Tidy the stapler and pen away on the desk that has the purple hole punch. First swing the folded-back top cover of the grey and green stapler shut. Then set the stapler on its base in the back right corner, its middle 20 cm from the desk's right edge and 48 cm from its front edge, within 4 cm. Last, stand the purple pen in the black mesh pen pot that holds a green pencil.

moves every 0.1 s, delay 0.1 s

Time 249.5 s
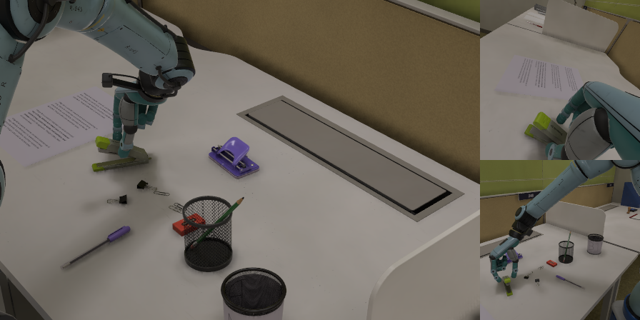C532 R444700584475597492469500595022t518528648i518584649m507551588r488548578l474546570e432584481

hold
Rt500501500i500498500
Rt500504500i500494500
hold
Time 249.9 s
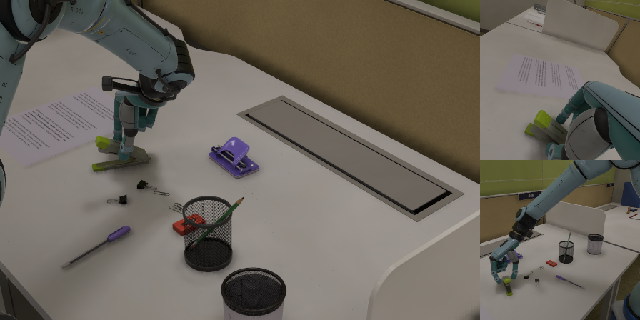C532 R444701584476597492469500595021t518529648i518583649m507551588r488548578l474546570e433584481

Rt500504500i500494499
Rt500503501i500494500
Rt500503500
Rt500504500i500496500
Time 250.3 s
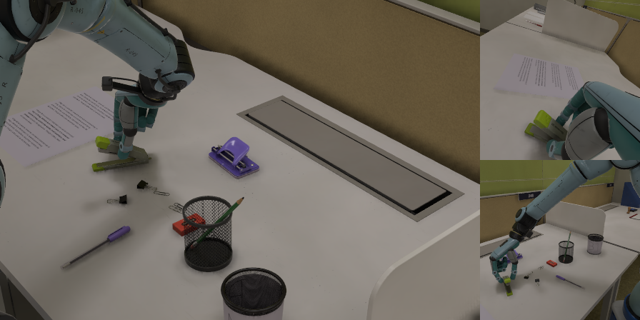C532 R444701584476597492469500595012t518533648i519575649m507551589r488548578l474546570e433584481

Rt499505500i500494500
Ri500494500
Rt500503499i500495499m500500499
Rt502511496i502489495m500500497r500501497l501501498
